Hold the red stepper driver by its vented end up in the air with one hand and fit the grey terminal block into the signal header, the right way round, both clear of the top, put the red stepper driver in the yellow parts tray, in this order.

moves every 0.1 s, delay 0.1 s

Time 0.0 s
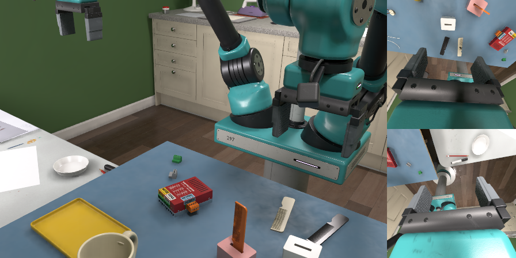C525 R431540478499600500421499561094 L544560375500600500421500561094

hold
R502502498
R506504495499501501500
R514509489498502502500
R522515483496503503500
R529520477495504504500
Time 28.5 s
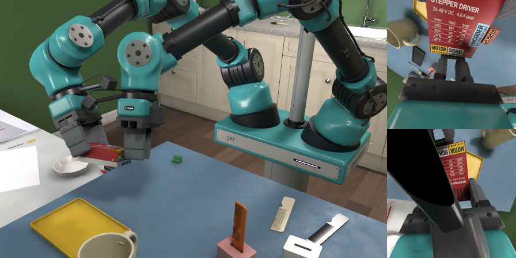C525 R448585416540580456476462410066 L472587411496592462524538589020

L502500499
hold
hold
L500500500
L499500500500499500513
hold
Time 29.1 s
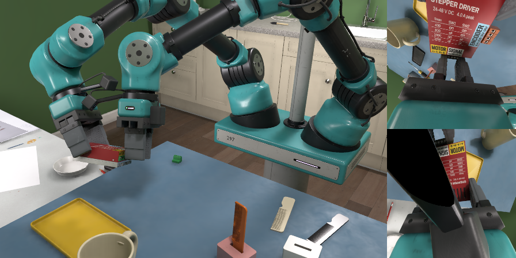C525 R448585416540580456476462410066 L472587411496592462524538589021

L500500500
hold
hold
L501500500
L504500499
L508500497
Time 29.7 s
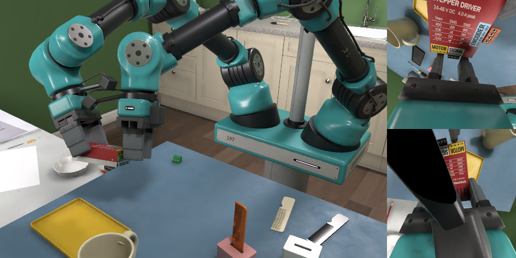C525 R448585416540580456476463410066 L472587411496592462523538589033

L512500497
L514500497
L513500497
L509500497
L506500498
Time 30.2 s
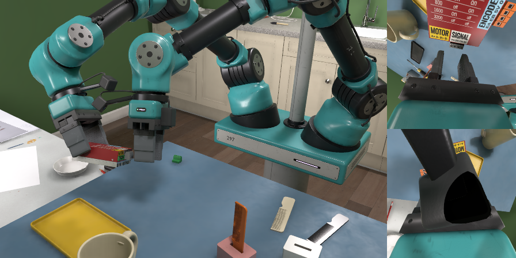C525 R448585416540580456476463410066 L479588409496592462524538589033

hold
hold
hold
L502500500
L505499499
L510497498
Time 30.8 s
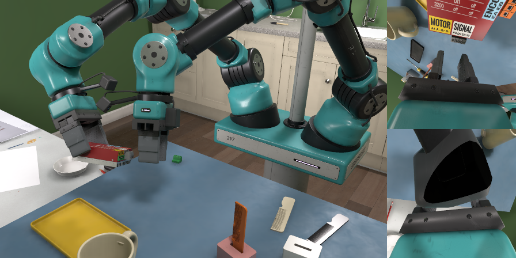C525 R448585416540580456476463410066 L480587409496592462523538589033

L515495497500500499504
L522492492
L527490487500500500500
R499500499501501499500 L530488482
R498501497502503499500 L528489481
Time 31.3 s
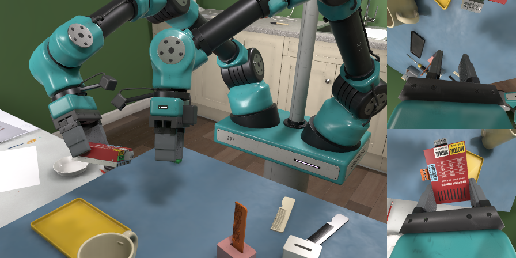C525 R448585416540580456476463410066 L491584404497592462524538589037

R497503493504507498500 L520492485
R496504489506510497500 L512494490
R494506487507512496500 L505498496
R493507486508514496500 L502499499
R492507485508515495500
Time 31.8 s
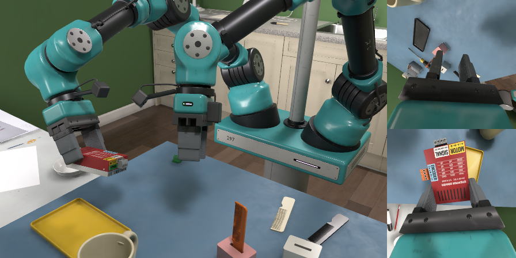C525 R445587411537583458459473413066 L499580398497592462524538589037

R493507484508515495500
R493507484508514495500
R494507484507514494500
R494507485506514493500
R494509486506513494500
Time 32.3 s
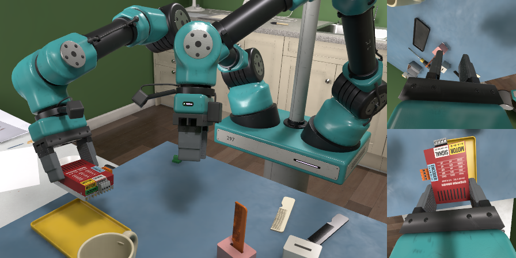C525 R442591403534585461435491425066 L499580398497592462524538589037

R497514488504510495500
R499517490503507496500
R500519493501504498500
R502521495
R501514498
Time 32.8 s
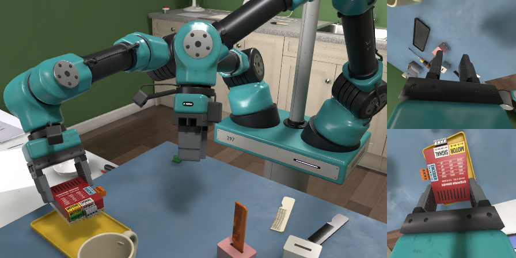C525 R441600397534586461424500435066 L499580398497592462524538589037

R501509499
R500503500500500500500
hold
hold
R500500500
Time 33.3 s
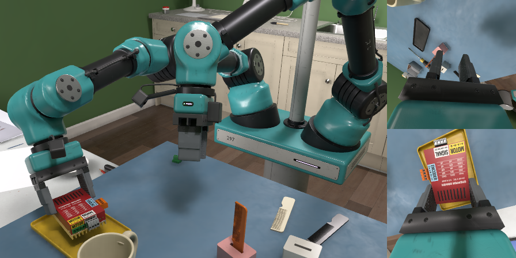C525 R441604397534586461424500435066 L499580398497592462524538589037

R500503500
R500507500
R500509500
R500509500
R500509500
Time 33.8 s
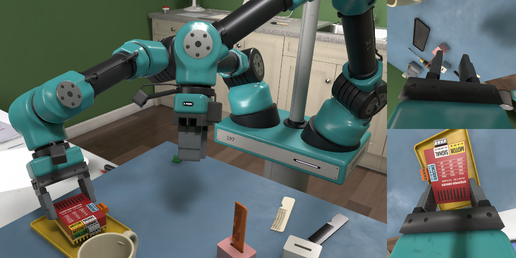C525 R441608397534586461424500435066 L499580398497592462524538589037

R500508500
R500506500
R500503500
R500502500500500500510
hold
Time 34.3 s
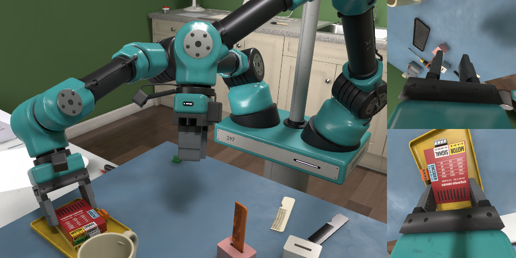C525 R441610397534586461424500435070 L499580398497592462524538589037

hold
hold
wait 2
R500497500
R500493500
R499486501
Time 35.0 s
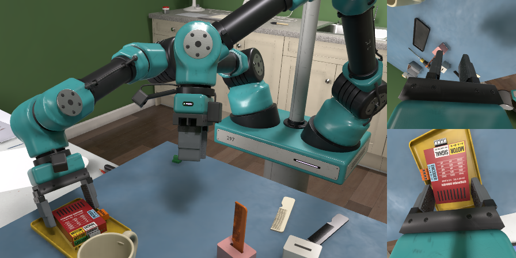C525 R441609397534586461424500435076 L499580398497592462524538589037

R499479502500500500518
R499472505
R500467509
R502462515
R504459519
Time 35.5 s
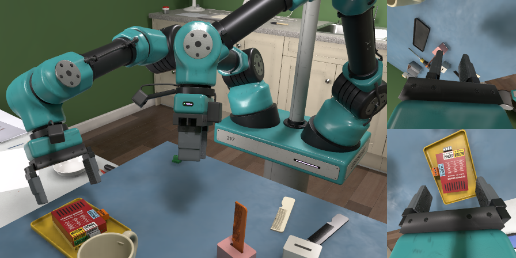C525 R441594401534586461424500435094 L499580398497592462524538589037

R504461521
R504466519
R503475514
R502486508
R501494503
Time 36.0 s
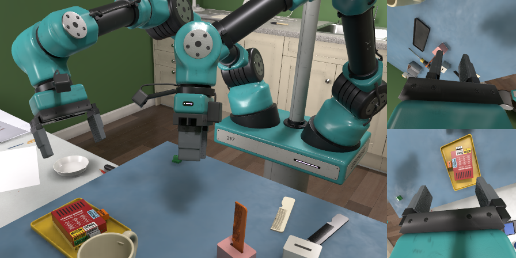C525 R443578409534586461424500435094 L499580398497592462524538589037

hold
hold
hold
hold
hold
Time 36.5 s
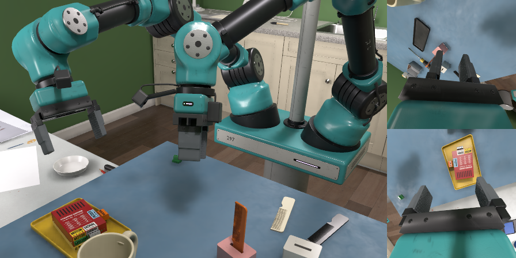C525 R443577409534586461424500435094 L499580398497592462524538589037

hold
hold
hold
hold
hold
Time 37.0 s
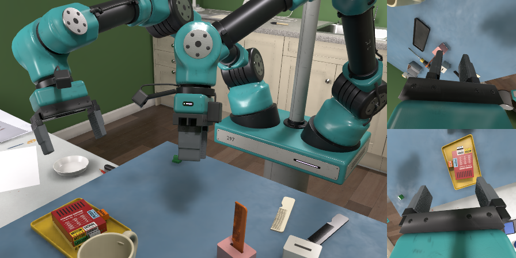C525 R443577409534586461424500435094 L499580398497592462524538589037

done
